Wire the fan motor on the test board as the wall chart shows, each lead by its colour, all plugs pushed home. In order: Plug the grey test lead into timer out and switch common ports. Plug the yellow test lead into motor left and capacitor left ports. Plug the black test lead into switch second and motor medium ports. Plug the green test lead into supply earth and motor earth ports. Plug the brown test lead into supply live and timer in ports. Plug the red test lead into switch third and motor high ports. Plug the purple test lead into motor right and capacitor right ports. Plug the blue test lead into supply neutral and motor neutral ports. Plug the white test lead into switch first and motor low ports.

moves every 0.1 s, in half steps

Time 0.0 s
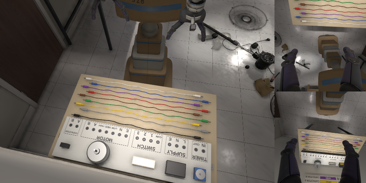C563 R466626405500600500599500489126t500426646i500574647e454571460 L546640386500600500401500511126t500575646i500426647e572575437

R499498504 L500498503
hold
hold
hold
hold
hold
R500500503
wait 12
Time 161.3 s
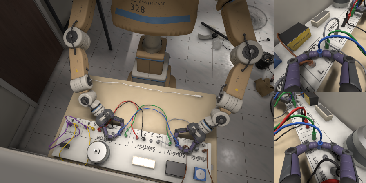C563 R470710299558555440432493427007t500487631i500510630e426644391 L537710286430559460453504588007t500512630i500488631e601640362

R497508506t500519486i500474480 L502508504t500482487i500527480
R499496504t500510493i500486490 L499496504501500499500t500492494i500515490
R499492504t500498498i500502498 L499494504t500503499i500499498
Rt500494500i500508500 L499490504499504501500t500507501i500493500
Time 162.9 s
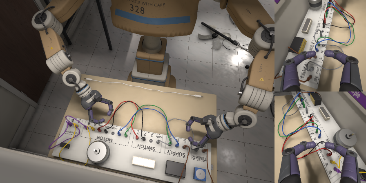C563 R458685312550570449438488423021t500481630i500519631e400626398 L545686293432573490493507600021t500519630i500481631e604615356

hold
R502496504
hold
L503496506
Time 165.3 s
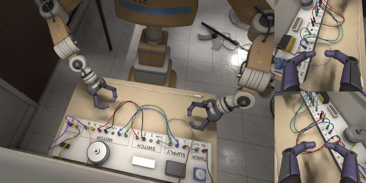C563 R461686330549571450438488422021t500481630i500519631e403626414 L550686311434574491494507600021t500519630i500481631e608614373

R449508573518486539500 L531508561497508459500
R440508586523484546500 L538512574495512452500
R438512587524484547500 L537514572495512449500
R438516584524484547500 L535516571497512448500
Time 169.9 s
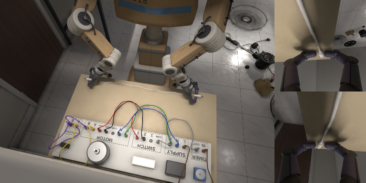C563 R417723386438579504493500400020t500481630i500518630e434626400 L575724355559579481531500595018t500518629i500483630e565627374

Ri500500501
Rt500505500i500495500 Lt500496502i500503502
Lt500495501i500504501
Ri500495500
Rt500503501i500495501 Lt500497500i500505500
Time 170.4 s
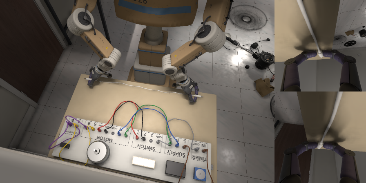C563 R417723386438579504493500400012t500485629i500514630e435626400 L575723355559579481531500595013t500514630i500484630e565627374

Lt500498500i500505500
Rt500498500i500500501
R502500504t500505496i500490493 Lt500499499i500505498
Rt500512491i500479485 Lt500492494i500516490
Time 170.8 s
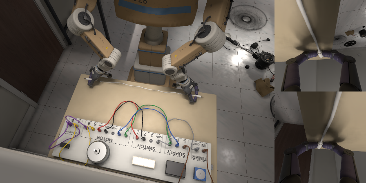C563 R417723386439579504493500400009t500486629i500512630e435626400 L575723355559579481531500595009t500513629i500487630e565627374

Rt500517488i500474479 Lt500485489i500524482
Ri500476482 Lt500483488i500525481
Rt500518488i500474481 Lt500482488i500526481
hold
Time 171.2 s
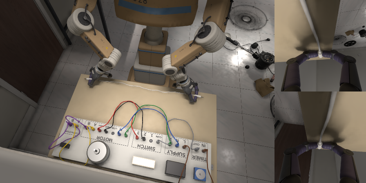C563 R417724386439579504493500400007t500487629i500511629e434627400 L575724356559579481531500595007t500512628i500488629e565627374

hold
hold
hold
hold
R503474500498500493500 L499474501500498508500
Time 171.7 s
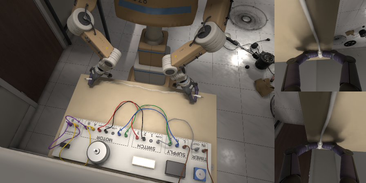C563 R418723386439579504493500400007t500487629i500511629e434626400 L575723356558579481531500595007t500512629i500488629e565627374

R506428497493502478500e434420504 L494428500501496525500
R508404494489502462500t500516489i500476483e395388522 L491402497503498541500
R512414492487498452500t500518487i500473480 L487414496506502549500
R515428484485496448500 L481430491505500554500
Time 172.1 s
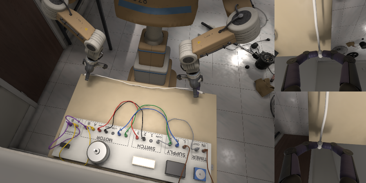C563 R420706384464593496493494400007t500487629i500511630e415607404 L572706354532593483530507595007t500512629i500488630e586609369

R519438474482498448500 L474438484501496555500
R528442461478504447500 L462440476498492555500e611462524
R539448449477512449500 L449446467498486555500e590480526
R546454439477516449500 L436452460496482557500e570496524
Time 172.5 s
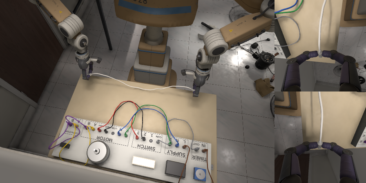C563 R428695374500598482483482403007t500487629i500510630e396600419 L562695348494598482517519597007t500512629i500488630e609600373

R554460427477518451500 L428460455495480555500
R559466421478520453500 L420464448496478554500
R562472418478520453500e496524502 L417470445498478552500
R566478414480522451500 L412474442496476554500
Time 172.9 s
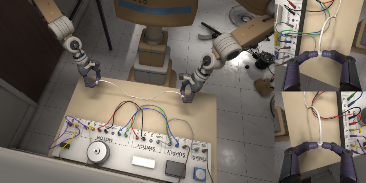C563 R442689356529589466462478410007t500487629i500510630e392604423 L543688336461589476492523597007t500512629i500488630e616604376

R569480408480524451500 L406478443498474555500
R570484410481524450500 L406482443501472552500
R569486411484524450500 L407482444502472551500e477570495
R567488413487526450500 L406484446503472552500e469590498
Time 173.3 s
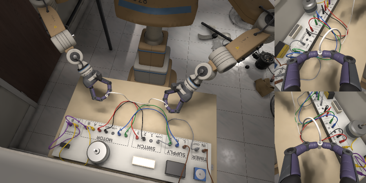C563 R458686336551570450441487421007t500487629i500510630e396615419 L522685323437570466466514593007t500512629i500488630e613616375

R565488418490526452500e540574474 L415486448506474549500e461596504
R553492437491522462500e539570482 L435490461506478541500e463580507
R524496474495512482500 L472494483502488521500e483538506
Le490518502
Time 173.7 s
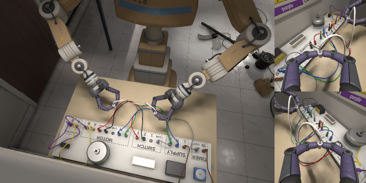C563 R466684325558557441430498429007t500487629i500510630e402626415 L511683316427556460453501588007t500512629i500488630e607630375

Rt500517488i500475481 Lt500484489i500525482
R500498503t500514491i500480486 Lt500487492i500521487
Rt500510493i500485490 Lt500491494i500516491
Rt500508495i500488493 Lt500492495i500513493
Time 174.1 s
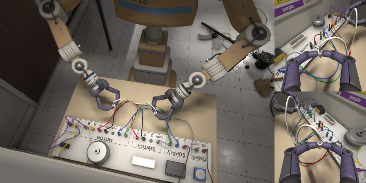C563 R466684325558556441430498429007t500487629i500510630e402627416 L511683316427556460453501588007t500512629i500488630e607631376

hold
R501498501
hold
hold
hold
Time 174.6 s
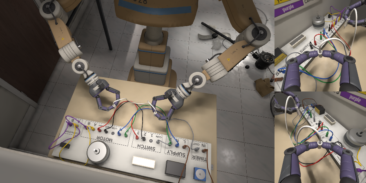C563 R466684325558556441430498429007t500486630i500510630e402627415 L511683316427556460453501588007t500512629i500488630e607631376

B502500500
B509500500
B519500500
B526500500
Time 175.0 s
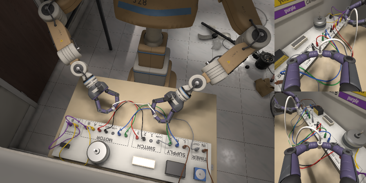C563 R465684320558556441430498429007t500486630i500510630e402627411 L510683311427556460453502588007t500512629i500488630e606631371

R500500497 B529500500
B528500500
B522500500
B513500500
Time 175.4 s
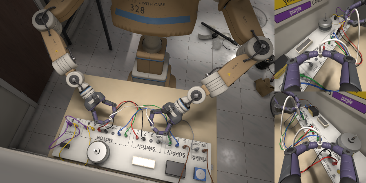C563 R463685309558556441430498429007t500486630i500510630e399627400 L508683299427556460453501588007t500512629i500488630e604631361

hold
hold
hold
hold
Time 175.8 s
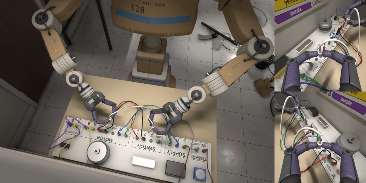C563 R463684309558556441430498429007t500486630i500510630e399627399 L508683300427556460453501588007t500512629i500488630e604631359

hold
hold
hold
R495512479e528518482 L496512477e470516497
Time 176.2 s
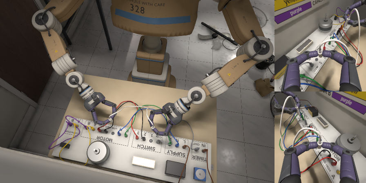C563 R463685308558556441430498429007t500486630i500510630e399627399 L508683299427556460453502588007t500512629i500488630e604631359

R490532455e551534471 L491532456e445532498
R493552463t500510494i500486492e556542475 L492550465t500491494i500514492e446538502
R497560486t500512492i500484489 L497560486t500489493i500517490
R500542500t500513491i500481487 L500542500t500487491i500520487
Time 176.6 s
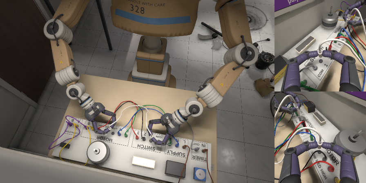C563 R462696301558556441430498429007t500487630i500510630e408635395 L506695292427556461453501588007t500512629i500488630e595638360

R500520503 L502520504t500488492i500519488
Rt500509494i500487492 L500506503t500491494i500514492
R500500503i500488493 Lt500492495i500513493
R500498503
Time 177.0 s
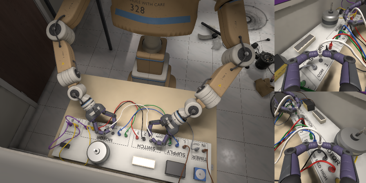C563 R462698301558556441430498429007t500487630i500510630e410636395 L506697292427556460453501588007t500512629i500488630e594640360

hold
L502496504
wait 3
R508500488502500504500 L501512501500500494500
R515506478502500507500 L501526501502500489500
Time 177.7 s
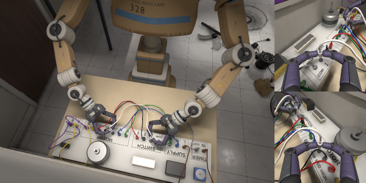C563 R462698300557557441430497429007t500487630i500510630e412636394 L507698292428557460453502588007t500512629i500488630e593640360

R513520483t500510494i500486492 L503520503
R505534494t500509495i500488493
R502526504 Lt500491495i500514492
R498510511
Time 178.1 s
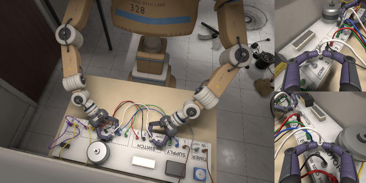C563 R464704297556558442430497429007t500487630i500510630e420638391 L507701292430560461453503588007t500512629i500488630e591640360

R488502522
R480498530
R481496532
R487496526 L500496503
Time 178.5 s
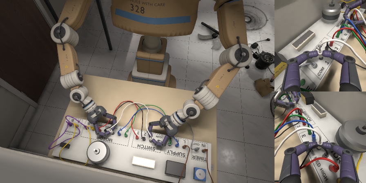C563 R460705302556558441429496429007t500487630i500510630e413639395 L507701292430560461453503588007t500512630i500488630e591640360

R495494514t500510495i500485492
R500494503
R508494494
R512494490 L500498503
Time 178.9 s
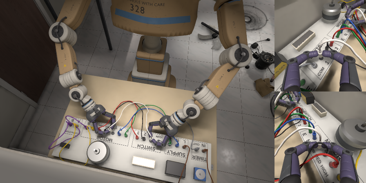C563 R460705302556558441430496429007t500487630i500510631e412639395 L507701292430560461453503588007t500512630i500488630e591640360

R510494493 L500506503
R506498497 L502514504
R501502501 L500514506
R500502503 L499510504
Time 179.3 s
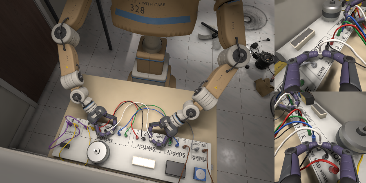C563 R461705300556558441430496429007t500487630i500510631e415639394 L507704292430560461453503588007t500512630i500488630e590642360

R502504504 L500508503
R502506504 L502508504
Rt500511493i500483489
Lt500490494i500516491
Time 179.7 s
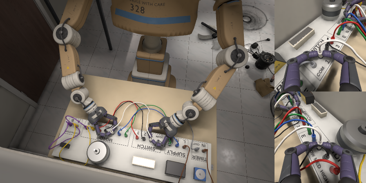C563 R461706301556558441430496429007t500487630i500510631e416640393 L507706292430560461453503588007t500512630i500488630e589642361

Rt500513492i500481487 L500500503t500488493i500519489
Rt500515490i500478484 Lt500486491i500521486
Rt500518488i500474481 Lt500484489i500525482
R499504504t500519486i500472478 L502506504t500482487i500527479
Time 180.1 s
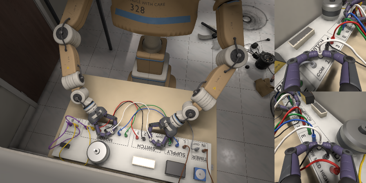C563 R461706301556558441430497429007t500487630i500510631e416640393 L507706292430560461453503588007t500512630i500488630e588642361

R499512504t500520485i500471476 L502512504t500481486i500528478
R497516506 L504516504
R497516506 L504516504
R496518507 L504518504
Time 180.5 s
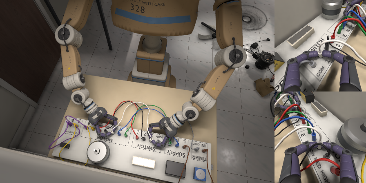C563 R461708301556558441430496429007t500487630i500510631e418641393 L507707292430559461453503588007t500512630i500488630e587643361

R496524507 L504524504
R496528507 L504528504
R496528504 L504528504
hold
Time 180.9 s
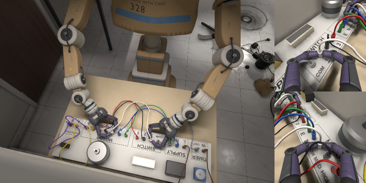C563 R461710301557558441430496429007t500487630i500511630e420642393 L507709292429559460453503588007t500512629i500488630e585644362

hold
hold
R497510506t500517489i500474482 L504508504t500484490i500526483
R499498504t500504500i500492498 L502496504t500498500i500509498
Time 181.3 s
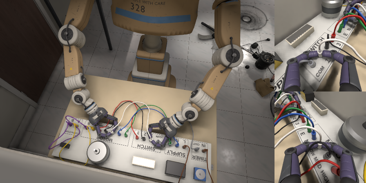C563 R461710301556558441430496429007t500487630i500510631e420642393 L507709292430559460453503588007t500512630i500488630e585644362

R499494504503500500500t500484507i500518508 L502494504501502499500t500517507i500483508
R500492503500496500500t500475508i500529509 L502492504500506500500t500526509i500473510
R502484504499490499500t500473507i500534508 L500482506499514501500t500529508i500468509
R502470507499484499500t500486503i500528503 L502470507499524501500t500514503i500473504
